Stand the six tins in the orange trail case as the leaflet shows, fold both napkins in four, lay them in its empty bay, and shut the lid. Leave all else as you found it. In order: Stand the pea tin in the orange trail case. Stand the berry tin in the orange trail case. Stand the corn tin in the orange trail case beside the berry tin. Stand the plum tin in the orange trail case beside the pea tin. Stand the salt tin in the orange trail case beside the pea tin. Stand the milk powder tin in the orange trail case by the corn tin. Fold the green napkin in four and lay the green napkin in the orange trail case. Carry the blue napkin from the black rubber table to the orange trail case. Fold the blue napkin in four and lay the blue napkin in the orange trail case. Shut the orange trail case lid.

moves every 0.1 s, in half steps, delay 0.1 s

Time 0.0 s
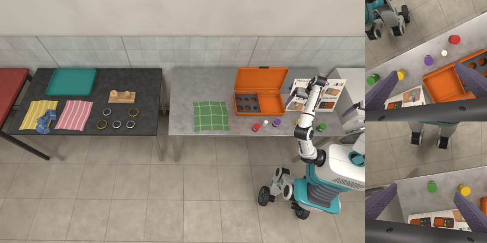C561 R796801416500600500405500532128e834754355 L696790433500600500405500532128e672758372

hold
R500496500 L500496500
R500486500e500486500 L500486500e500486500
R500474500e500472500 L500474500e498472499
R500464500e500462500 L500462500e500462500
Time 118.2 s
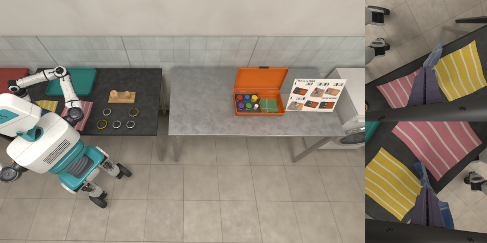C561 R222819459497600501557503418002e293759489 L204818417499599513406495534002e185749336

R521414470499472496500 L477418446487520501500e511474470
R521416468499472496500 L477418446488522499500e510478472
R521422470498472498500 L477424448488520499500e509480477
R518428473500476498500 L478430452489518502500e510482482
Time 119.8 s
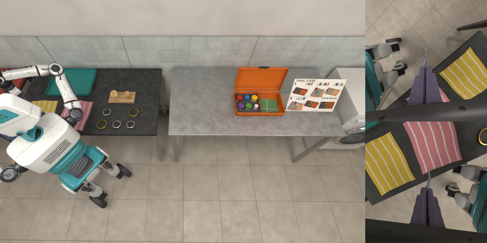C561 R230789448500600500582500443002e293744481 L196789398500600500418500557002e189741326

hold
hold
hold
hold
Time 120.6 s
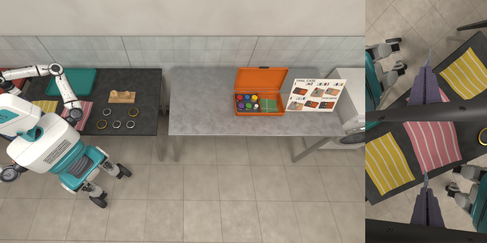C561 R230789448500600500582500443002e293744481 L196789398500600500418500557002e189741326

hold
hold
hold
hold
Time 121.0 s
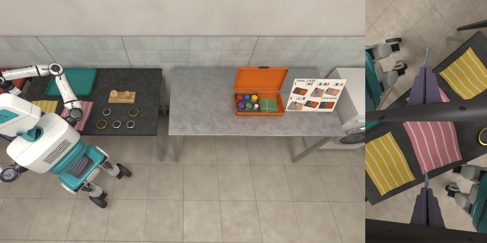C561 R230789448500600500582500443002e293744481 L196789398500600500418500557002e189741326

hold
hold
hold
hold
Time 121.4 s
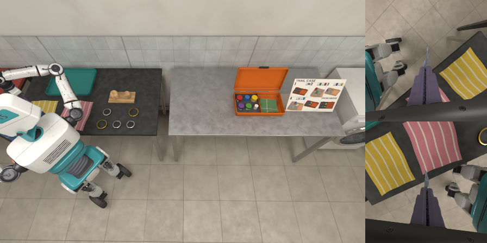C561 R230789448500600500582500443002e293744481 L196789398500600500418500557002e189741326

hold
hold
hold
hold
B499500501
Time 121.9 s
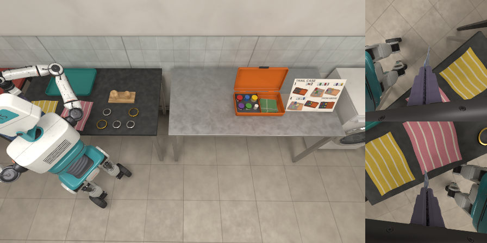C561 R230789448500600500582500443002e293744481 L196789398500600500418500557002e189741326

B496500502
B491500504
R502500498 B487500506
B483500507
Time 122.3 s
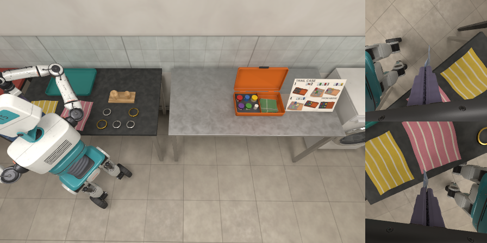C561 R231789446500600500583500444002e294744480 L197789396500600500417500556002e190741324

B479500509
B475500512
B472499514
B468499515
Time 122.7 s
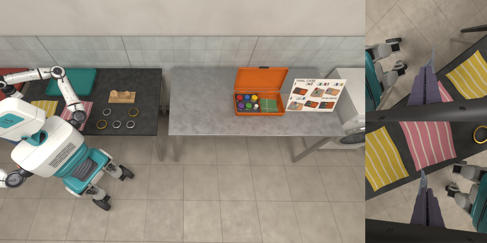C561 R237789438500600500584500446002e298744475 L204789387500600500416500554002e199741316

B464500516
B460500518
B457499520
R501498498 B453499522
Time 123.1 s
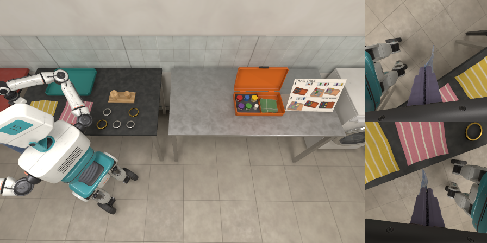C561 R247789426500600500587500451002e306744466 L217789373500600500413500549002e214741303

B450499523
B447499525
B445498526
B442498527
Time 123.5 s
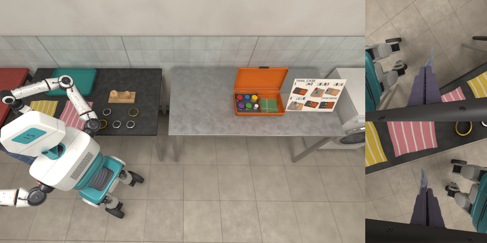C561 R261789410500600500590500457002e317744455 L236789355500600500410500543002e237741285

B439498528
B437499529
B435499530
B433498532
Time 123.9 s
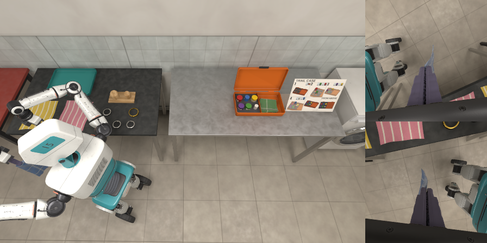C561 R281789392500600500594500465002e331744442 L260789335500600500406500535002e267741266

B431497532
B429498533
B428498533
B427498534
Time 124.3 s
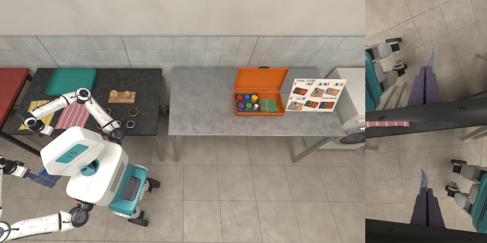C561 R304789374500600500597500475002e349744429 L289789316500600500403500525002e303741248

B426498534
B426498535
L501500498 B426497535
B425497535
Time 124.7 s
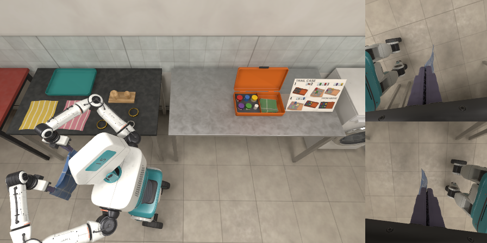C561 R331789357500600500599500485002e370744417 L322789298500600500401500515002e343741232

B425498534
B426498534
B426498534
L499500501 B427497534
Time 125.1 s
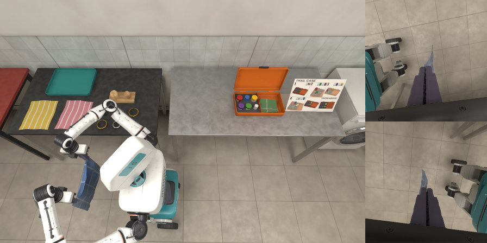C561 R360789344500600500600500496002e392744407 L357789283500600500400500504002e385741220

B428497534
B429498533
B431498532
B432498532
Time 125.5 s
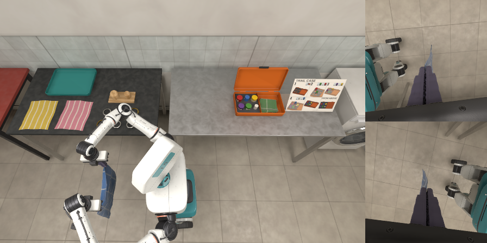C561 R388789334500600500600500506002e414744400 L392789274500600500400500494002e427741213

B434498531
B436499530
B439499528
B441498527
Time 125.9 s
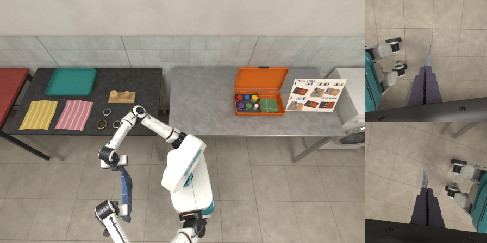C561 R415789327500600500599500516002e435744395 L425789267500600500401500485002e465741210

B444498526
B446499525
B449499524
B453499522
